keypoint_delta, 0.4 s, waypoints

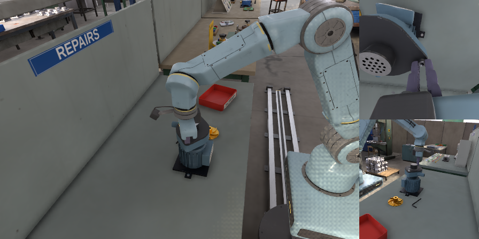R -5 464 519, 0 100 -1, 11 -1 -99, 11. Camera 648, -3 61 79, 100 6 0

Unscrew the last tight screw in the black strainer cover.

R495500498484500484520500516
